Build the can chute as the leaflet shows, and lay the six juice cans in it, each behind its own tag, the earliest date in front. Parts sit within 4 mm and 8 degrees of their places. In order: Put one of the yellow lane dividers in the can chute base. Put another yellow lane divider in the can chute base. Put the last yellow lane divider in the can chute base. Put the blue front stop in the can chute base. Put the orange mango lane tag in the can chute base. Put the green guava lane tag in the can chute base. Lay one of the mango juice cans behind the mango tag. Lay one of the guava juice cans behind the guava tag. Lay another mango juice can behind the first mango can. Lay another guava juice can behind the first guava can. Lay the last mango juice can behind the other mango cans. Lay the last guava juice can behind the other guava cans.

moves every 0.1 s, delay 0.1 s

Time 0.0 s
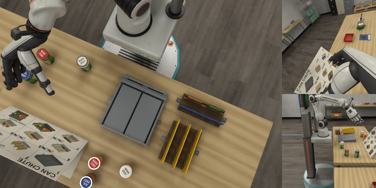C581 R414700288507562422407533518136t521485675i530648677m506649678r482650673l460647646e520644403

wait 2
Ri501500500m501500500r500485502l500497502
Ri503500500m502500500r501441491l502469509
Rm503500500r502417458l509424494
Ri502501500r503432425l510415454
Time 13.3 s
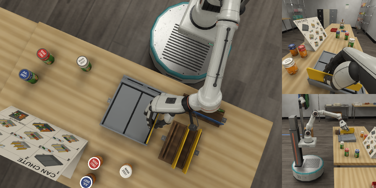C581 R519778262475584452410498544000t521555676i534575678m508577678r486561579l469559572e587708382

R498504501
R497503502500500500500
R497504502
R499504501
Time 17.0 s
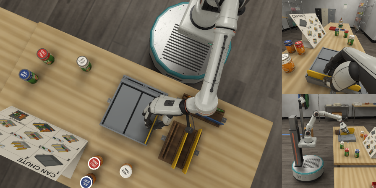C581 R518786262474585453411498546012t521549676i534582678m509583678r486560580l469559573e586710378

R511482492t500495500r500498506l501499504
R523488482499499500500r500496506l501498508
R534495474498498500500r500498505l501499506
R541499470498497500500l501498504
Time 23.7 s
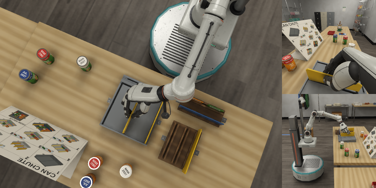C581 R493780274471583452412495546000t522553676i534573678m509574677r485560580l469559572e581707386

R501504500
R501504500
R500505501
R500505501
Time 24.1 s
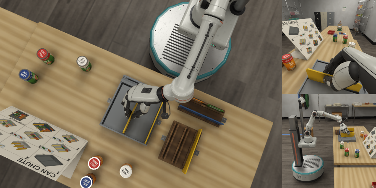C581 R493783274471583452412495547000t522553676i534573678m509574677r485560580l469559572e581707385

R500504501
R500504501
R500504501
R500504501
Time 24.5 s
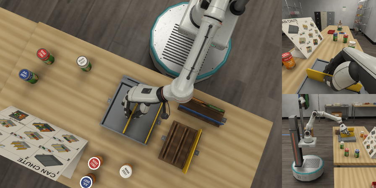C581 R493785274471583452412495546000t522553676i534573678m509574677r485560580l469559572e581708385

R500505501
R500505501
R500505501
R501505501
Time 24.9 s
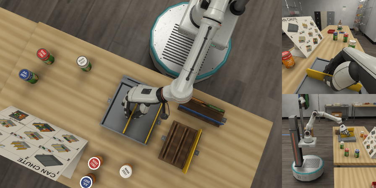C581 R493788274471583452412495546000t522553676i534573678m509574677r485560580l469559572e581708384

R501505501
R500504501
R500504501
R500504501
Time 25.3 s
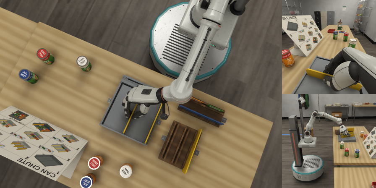C581 R493790274471583452412495546000t522553676i534573678m509574677r485560580l469559572e580708384

R500505501
R500499501500500500500
hold
hold
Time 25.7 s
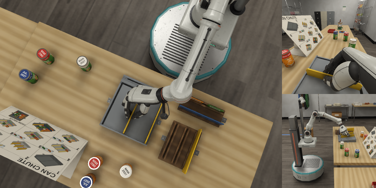C581 R493790274470582452412495546000t522553676i534573678m509574677r485560580l469559572e580708384

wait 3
R500499501t501513496i498494497m499494497r500501499
R500498501t500505499i499498499m500498499
Rt500499500i500501500m500501500r500499500
R500497501t500499500i500501500m500501500r500499500
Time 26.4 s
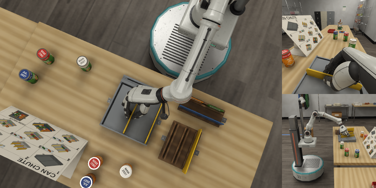C581 R493790274470583452412495546001t521552676i533574678m510575678r486561579l469559572e580708384

R500496501t500498500i500501500m500502500
R500493501t500498500i500502500m500502500
R500488501t500495500i500506500m500506500r500500502l500499501
R501483500t500490500i500517501m500513500r500497504l501498505
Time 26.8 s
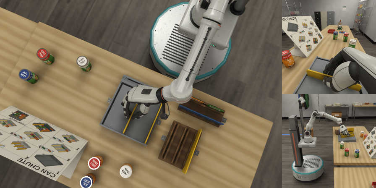C581 R493788274470583452412495546006t521549676i534576678m510578678r486560580l469559572e580708384

R505479498i500514500m500512500r500498508l500498504
R510478495t500495500r500499506l501498508
R521481488t500501500r500500504l500499505
R533487481500499499500t500501500r500500503l500500504
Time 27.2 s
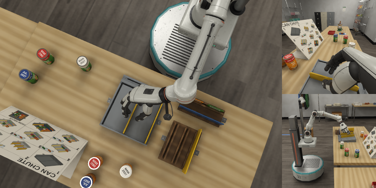C581 R496780272470583452412495547029t521541676i534591678m510590678r486558588l469556580e582707385

R540493476r500500503l501500502
R543496474500498499500r500500503l501500502
R544500473r500500503l501500502
R543501474500498499500r500500503l500499502
